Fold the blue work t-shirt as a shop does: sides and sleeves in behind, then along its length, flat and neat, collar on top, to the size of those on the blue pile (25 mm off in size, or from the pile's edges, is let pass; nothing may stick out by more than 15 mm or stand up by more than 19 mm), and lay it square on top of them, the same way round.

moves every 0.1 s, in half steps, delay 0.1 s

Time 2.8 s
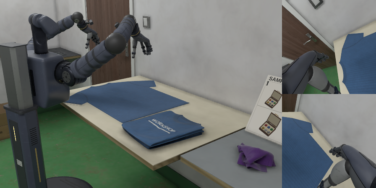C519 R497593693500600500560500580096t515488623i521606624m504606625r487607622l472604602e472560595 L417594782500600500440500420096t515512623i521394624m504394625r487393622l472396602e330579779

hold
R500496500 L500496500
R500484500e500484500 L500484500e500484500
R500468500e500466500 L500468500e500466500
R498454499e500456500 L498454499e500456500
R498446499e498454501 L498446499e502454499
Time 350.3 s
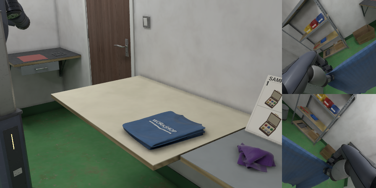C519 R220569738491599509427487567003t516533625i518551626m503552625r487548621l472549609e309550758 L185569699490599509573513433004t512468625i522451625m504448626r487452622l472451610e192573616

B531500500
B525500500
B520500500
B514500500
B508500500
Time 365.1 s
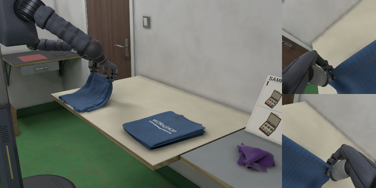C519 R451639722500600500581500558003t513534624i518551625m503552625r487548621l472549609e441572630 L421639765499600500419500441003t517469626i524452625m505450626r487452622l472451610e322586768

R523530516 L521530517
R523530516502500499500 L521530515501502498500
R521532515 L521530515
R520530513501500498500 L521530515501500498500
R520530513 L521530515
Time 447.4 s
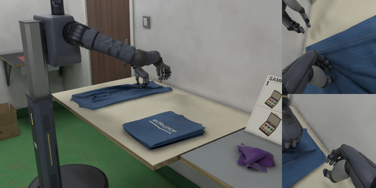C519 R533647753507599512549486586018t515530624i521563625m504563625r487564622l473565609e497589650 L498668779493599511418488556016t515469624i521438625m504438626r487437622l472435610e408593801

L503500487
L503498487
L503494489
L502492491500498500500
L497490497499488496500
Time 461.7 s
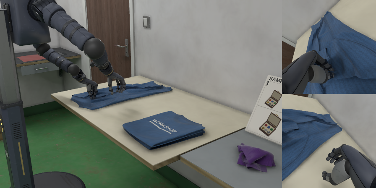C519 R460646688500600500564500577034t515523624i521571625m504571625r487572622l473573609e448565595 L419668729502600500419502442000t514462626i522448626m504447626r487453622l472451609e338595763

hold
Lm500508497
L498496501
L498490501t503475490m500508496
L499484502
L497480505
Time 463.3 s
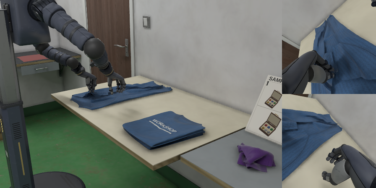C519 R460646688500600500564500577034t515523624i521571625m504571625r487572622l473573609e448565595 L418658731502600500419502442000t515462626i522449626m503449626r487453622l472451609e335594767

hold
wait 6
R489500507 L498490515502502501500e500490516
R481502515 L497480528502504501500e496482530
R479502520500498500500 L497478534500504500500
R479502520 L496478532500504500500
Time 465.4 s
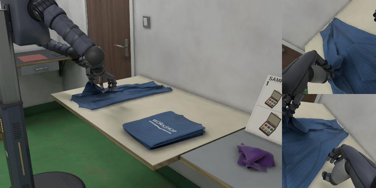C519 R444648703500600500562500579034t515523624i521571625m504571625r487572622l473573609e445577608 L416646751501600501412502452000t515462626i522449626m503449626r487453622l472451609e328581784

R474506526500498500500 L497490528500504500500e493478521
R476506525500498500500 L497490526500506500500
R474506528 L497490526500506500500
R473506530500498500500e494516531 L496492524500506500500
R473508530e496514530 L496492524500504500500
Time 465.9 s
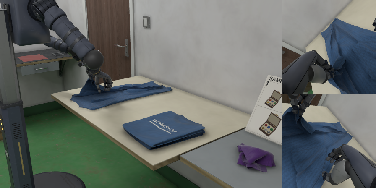C519 R437650711500600500560500580034t515523624i521571625m504571625r487572622l473573609e443582615 L415643759501600501410502456000t515462626i522449626m503449626r487453622l472451609e325576789

R475508530500498500500 L499494525500504500500
R473508530500498500500 L499494525500506500500
R474506528500498500500 L498494521500506500500
R484504517 L497498513
hold
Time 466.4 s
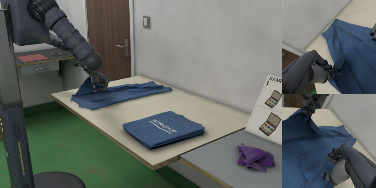C519 R430652718500600500559500581034t515523624i521571625m504571625r487572622l473573609e441586623 L415642765501600501408502460000t515462626i522449626m503449626r487453622l472451609e323572792

hold
hold
hold
hold
hold
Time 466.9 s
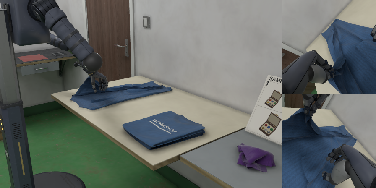C519 R430652718500600500559500581034t515523624i521571625m504571625r487572622l473573609e441586623 L415642765501600501408502460000t515462626i522449626m503449626r487453622l472451609e323572792

hold
hold
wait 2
R498500501t500498500i500502500m500501500r500501500l500502500
R493502504t500492500i500508500m500508500r500507500l500507500
R486504510502502499500r500507500
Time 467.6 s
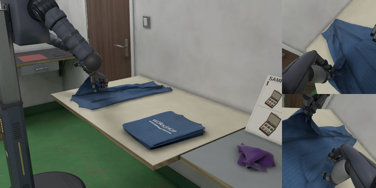C519 R430652719500600500559500581038t515521624i521573625m504573625r487574622l473576609e440587623 L415642765501600501408502460000t515462626i522449626m503449626r487453622l472451609e323572792

R481506514502504499500m500506500l500505500
R478510512500504500500l500503500
R479512514500504500500
R481514514500506500500
R481514514500506500500
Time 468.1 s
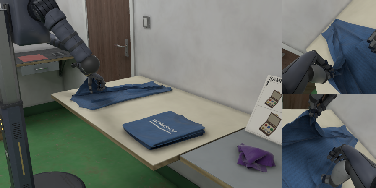C519 R424655722500600500562500578049t515515624i521579625m504579625r487579622l472582609e436591627 L415642765501600501408502460000t515462626i522449626m503449626r487453622l472451609e323572792

R480516512500506500500
R484518511500506500500
R486520508500506500500e488510516
R489522507500506500500
R491522506502504499500
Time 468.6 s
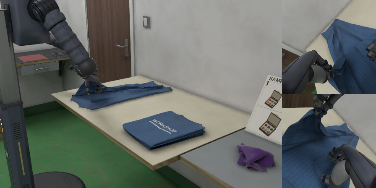C519 R420660725500600500567500574049t515515624i521579625m504579625r487579622l472582609e431594632 L415642765501600501408502460000t515462626i522449626m503449626r487453622l472451609e323572792

R493522504500504500500
R496520501499504498500
R498518501500504500500
R498516501500504500500
R500508500
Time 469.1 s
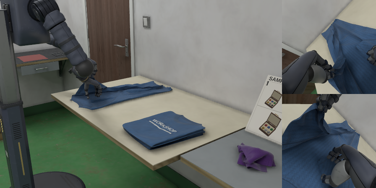C519 R419666726500600500570500572049t515515624i521579625m504579625r487579622l472582609e427596633 L415642765501600501408502460000t515462626i522449626m503449626r487453622l472451609e323572792

R500502500
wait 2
R500502500
R500506500
R500508500
R500510500
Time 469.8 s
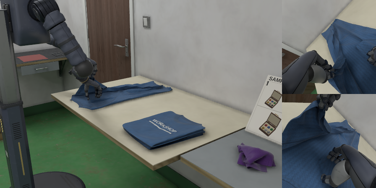C519 R419667726500600500570499572049t515515624i521579625m504579625r487579622l472582609e427597633 L415642765501600501408502460000t515462626i522449626m503449626r487453622l472451609e323572792

R500510500
R500510500
R500508500
R500510500
hold
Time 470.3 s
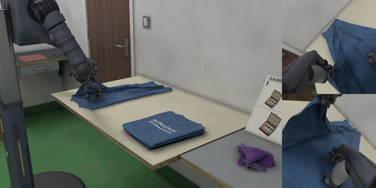C519 R419670726501600501570499572049t515515624i521578625m504578625r487579622l472582609e426597634 L415642765502600501408502460000t515462626i522449626m503449626r487453622l472451609e323572792

R499500498
hold
hold
Rm501500501
Ri500500501
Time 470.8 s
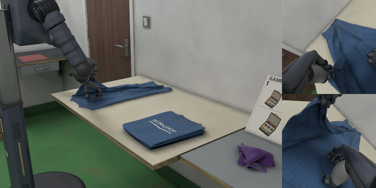C519 R419669726501600501570499572049t515515624i521579625m504579625r487579622l472582609e426597634 L415642765501600501408502460000t515462626i522449626m503449626r487453622l472451609e323572792

hold
hold
Rt500504501i500496500m500495500r500496500l500495500
R502502499502500499500t500505501i500494500r500495500l500494500
R502504501505500496500t500505500i500494499m500494499r500495500l500494500
R502504501t500505500i500493500m500494500r500495500l500494500
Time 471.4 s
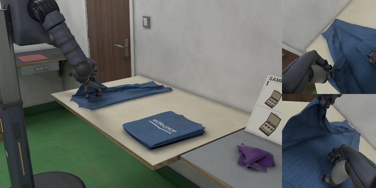C519 R420669726502600503570497571041t515518625i521574626m504574625r487575622l472576609e426597633 L415642765501600501408502460000t515462626i522449626m503449626r487453622l472451609e323572792

R503502503t500505500i500493500m500495500r500495500l500494500
R505502505m500495500r500495500l500494500
Rt500505500i500493500m500495500r500495500l500495500
R503504503t500506500i500493500m500495500r500494500l500495500
R505502503t500506499i500493499m500495500r500494500l500495500
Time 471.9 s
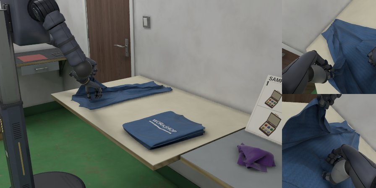C519 R421669728502600503570496571027t515524625i521566626m504567625r487567622l472568609e426597634 L415642765501600501408502460000t515462626i522449626m503449626r487453622l472451609e323572792

R505502503t500506499i500492499m500495500r500494500l500495500
R505502503t500506500i500493499m500495500r500494500l500495500
R505502505m500495500r500494500l500495500
R505502505t500504500i500495500m500495500r500494500l500495500
R503502503t500506500i500495500m500495500r500494500l500495500
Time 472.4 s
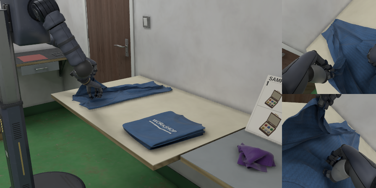C519 R422669729502600503570496571013t515530625i521557625m504559625r487558622l472560609e426597635 L415642765501600501408502460000t515462626i522449626m503449626r487453622l472451609e323572792

R505504503t500507499i500495500m500495500r500494500l500495500
R505504505t500507500i500494500m500495500r500494500l501495500
R505504505t500508499i500494499m500495500r500494500l501495500
R505502503t500503500i500494499m500495500r500495499l500495500
R503504503t500503499m500494500l500495500
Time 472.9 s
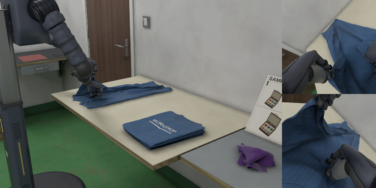C519 R423669730502600503570496571005t515532626i521552626m504553626r487549622l472552609e426597636 L415642765502600501408502460000t515462626i522449626m503449626r487453622l472451609e323572792

R502504501i500495498m500494499
Rt500510498i500497499m500498499r500499500
R500504500t501518495i499494498m500498498
Rt502525492i498491496m500496497
Rt502526491i498488495
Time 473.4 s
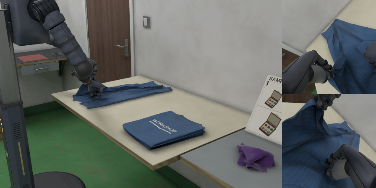C519 R423669730502600503570496571003t516533625i521551626m504551626r487547622l472549609e426597636 L415642765502600501408502460000t515462626i522449626m503449626r487453622l472451609e323572792

hold
hold
R502496499
R502488499
R502484501
R501484502
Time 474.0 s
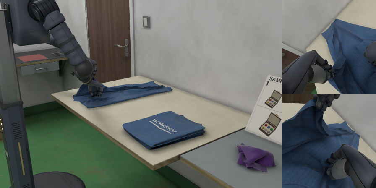C519 R423668730502600503570496571002t515535625i520551626m504552626r487547622l472549609e427597636 L415642765501600501408502460000t515462626i522449626m503449626r487453622l472451609e323572792

R500484500
R502482499
R502484501
R502484501
R502482501
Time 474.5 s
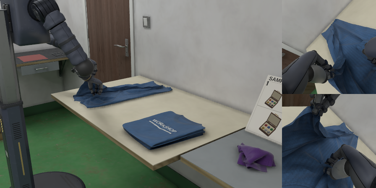C519 R424663730502600503570496572002t515535625i520551626m504552626r487547622l472549609e428596635 L415642765501600501408502460000t515462626i522449626m503449626r487453622l472451609e323572792

R502484501
hold
hold
hold
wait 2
R498504501
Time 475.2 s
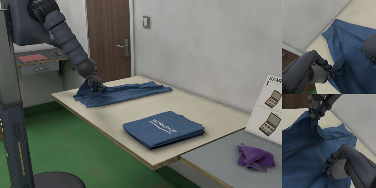C519 R424661731502600503570496571002t515535625i520551626m504552626r487547622l472549609e429596635 L415642765501600501408502460000t515462626i522449626m503449626r487453622l472451609e323572792

R498512499
R498514499
R498514499
R498514499
R499516498
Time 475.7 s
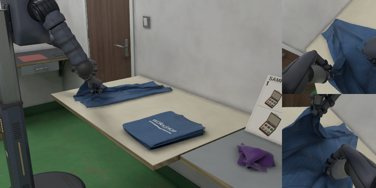C519 R424664730502600503570496571002t515535625i520551626m504552626r487547622l472549609e427597635 L415642765501600501408502460000t515462626i522449626m503449626r487453622l472451609e323572792

R498514499
R498514499e501500504
R498514499
R500514500
hold
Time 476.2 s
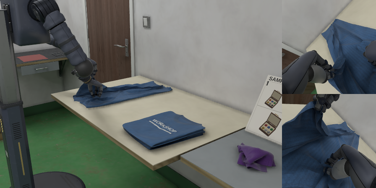C519 R423668730502600503570496571002t515535625i520551626m504552626r487547622l472549609e427597636 L415642765501600501408502460000t515462626i522449626m503449626r487453622l472451609e323573792

hold
hold
Rt502523492
R497502497t501513495i500497498m500503499r499508501l498507502
R495504495t500494499i501515501m500514500r499519502l497518502
R495504495t500481499i501522500m500526501r500528500l500530500
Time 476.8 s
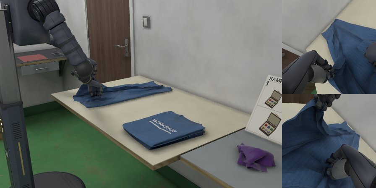C519 R423669730502600503570496571004t515536624i520555626m504556625r486555623l470556611e426597636 L415642765501600501408502460000t515462626i522449626m503449626r487453622l472451609e323573792

R496502495t499476500i500523500m500521500r501526500l501524499
R497500497t500482500i500520498m501515499r501515498
R497500497t500493500i500515498m501511499r501507499l502507499
R497500497i500505499m500506500
R496500495i500499500m500501500
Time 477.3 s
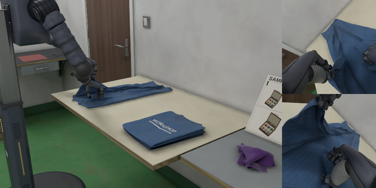C519 R422669729502600503570496571053t515514624i521583624m504582625r488580622l472581610e426598635 L415642765501600501408502460000t515462626i522449626m503449626r487453622l472451609e322573792

R496500495i500496501
R495500495m500498500
R495500495
R496502495
R496504495
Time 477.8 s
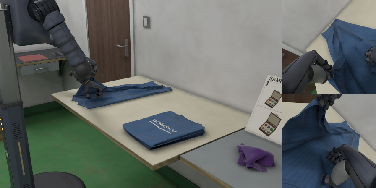C519 R420669727502600503570496571050t515514624i521579625m504580625r488580622l473582609e425598634 L415642765501600501408502460000t515462626i522449626m503449626r487453622l472451609e322573792

R495506495
R495506495
R495504495
R494504493
hold
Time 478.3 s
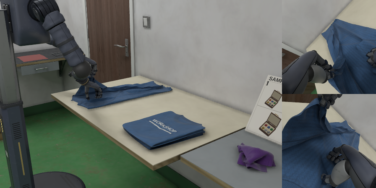C519 R419670726502600503570496571049t515515624i521579625m504580625r488580622l473582609e425598633 L415642765501600501408502460000t515462626i522449626m503449626r487453622l472451609e323573792

R499504496t500498500
R499504496m499499501
hold
Rt500498500
Rt500498500m500499500
hold
Rt500494500i500504500m500504500r500504500l500504500
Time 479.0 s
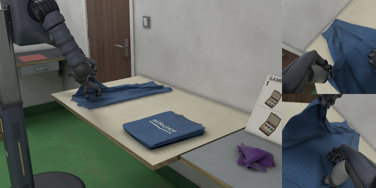C519 R419670726502600503570496572050t515514624i521579625m504579626r488580622l473582609e424598633 L415642765502600501408502460000t515462626i522449626m503449626r487453622l472451609e323573792

R499504496t500490500i500508500m500508500r500506500
R496504495t500490500i500508500m500509500
Rt501491500i500507500m501507500l500503500
R499502496m501505500
R497502497i500502499
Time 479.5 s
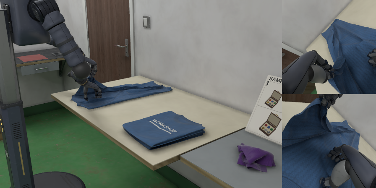C519 R418670725502600503570496571069t515504624i521589626m504587625r488586622l472589609e424598632 L415642765502600501408502460000t515462626i522449626m503449626r487453622l472451609e323573792

R497504497t500505500i500499500m500499500r500496500l500495500
Rt500513500i500495500m500496500
Rt500520499i500491500m500494499
Rt501519499i500491500m500494500
Rt500511499i500493500m500494500r500496500l500497500
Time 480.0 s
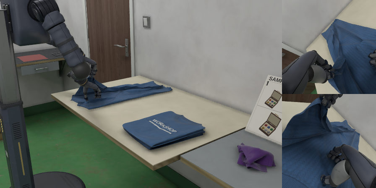C519 R418670725502600503570496571048t515520624i521582625m504583624r488582622l472583609e424598632 L415642765502600501408502460000t515462626i522449626m503449626r487453622l472451609e323573792

Ri500494500m500494501r500493500l500494500
R499502498t500499500m500494500r500492500l500492500
Rr500494500l500494500
Rt500498501m500496500r500495500l500495500
Rt500498500
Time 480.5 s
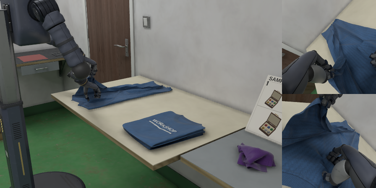C519 R418670725503600503570496571039t516522624i521577625m504576625r488573622l472575609e424598631 L415642765501600501408502460000t515462626i522449626m503449626r487453622l472451609e322573792

hold
Rt500499500r500498500l500499500
Rt500499500r500499500
R499498498t500499501
R499488498t500497500i500500501m500501500r500503500l500503500
R500480500t500495500i500501500m500502500r500507500l500507500
R501476502t500495500i500502500m500503500r500508500l500508500
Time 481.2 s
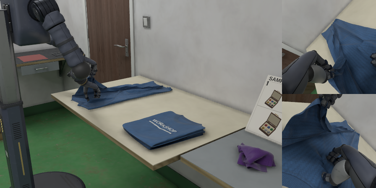C519 R418668725502600503570496571042t515519624i521577626m504575625r488572622l472574610e425598631 L415642765501600501408502460000t515462626i522449626m503449626r487453622l472451609e322573792

R500478500
R500480500
R500480500
R500480500
R502480499500498500500
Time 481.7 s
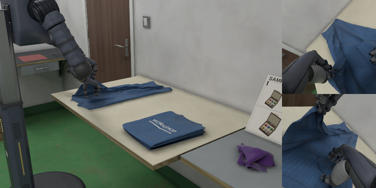C519 R418662725502600503570496571048t515515624i521578625m504578625r488579622l472581610e426597630 L415642765501600501408502460000t515462626i522449626m503449626r487453622l472451609e322573792

R503482497500496500500
R509482494498496501500
R513484488498496501500
R518484483498494501500e526482482
R523484477e529478478
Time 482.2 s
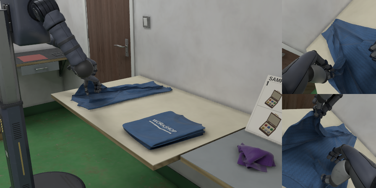C519 R420657723502600502567497574048t515515624i521578625m504578625r488579622l472581610e430595627 L415642765501600501408502460000t515462626i522449626m503449626r487453622l472451609e322572792

R529486471500496500500
R533486468499494502500
R536486465499494502500
R541486462498494501500
R544488457
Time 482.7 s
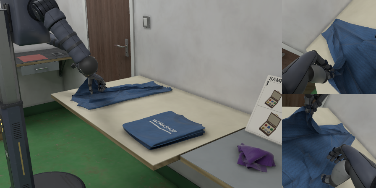C519 R429653714501600501563499577048t515515624i521578625m504578625r488579622l472581610e438588617 L415642765501600501408502460000t515462626i522449626m503449626r487453622l472451609e323572792

R546488454498496501500
R547488452498494501500e531456454
R551488451500494500500
R543492459501496502500
R521498480
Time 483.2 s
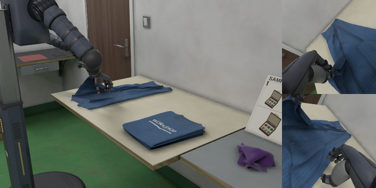C519 R442650701501600500560499580048t515515624i521578625m504578625r488579622l472581610e444577604 L415642765501600501408502460000t515462626i522449626m503449626r487453622l472451609e323572792

hold
hold
hold
hold
R486502495498502501500
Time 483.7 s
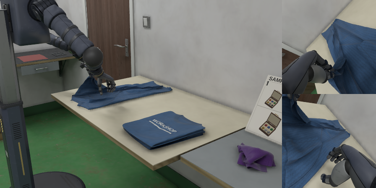C519 R443650700500600500559500581048t515515624i521578625m504578625r488579622l472581610e444576604 L415642765502600501408502460000t515462626i522449626m503449626r487453622l472451609e323572792

R471504491496502501500
R462504490497502503500
R458506489497504503500
R455510487495504504500
R457510487495504504500
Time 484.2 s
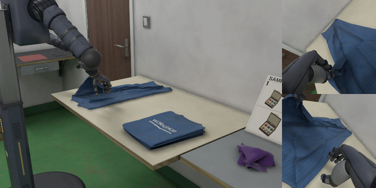C519 R434651697498600497561504579048t515515624i521578625m504578625r488579622l472581610e441580604 L415642765501600501408502460000t515462626i522449626m503449626r487453622l472451609e323572792

R459512486495504505500e489512505
R458514489493504506500
R462516490493504504500
R464518489495506504500
R470518489495506505500
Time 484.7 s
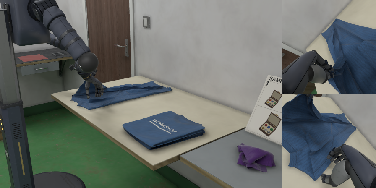C519 R423655694493599492564511576048t515515624i521578625m504578625r488579622l472581610e437584605 L415642765501600501408502460000t515462626i522449626m503449626r487453622l472451609e323572792

R475520490493504506500
R479520491493504504500
R482520495495504504500
R486520495495504504500
R491518496495504504500
